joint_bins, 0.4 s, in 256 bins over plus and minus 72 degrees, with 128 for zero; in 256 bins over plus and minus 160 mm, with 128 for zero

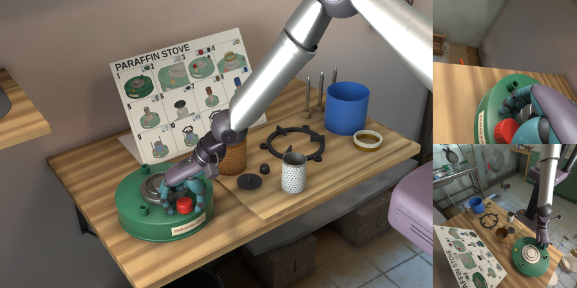R joints -21 63 18 86 -31 0 3, 528 372 80, -2 -2 -100, 60 80 -3, 46, tips 15 16 124, 24 77 125, 6 77 125, -10 40 66, -22 39 59. Torso joints 805. Base. Camera -318 747 868, 73 -40 -56, -51 -86 -4

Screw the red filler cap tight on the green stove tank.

152 161 182 101 124 187 39 120 128 128 128 128 128 128 128 128 128 128 128 128 128 128 128 128 128 128 128
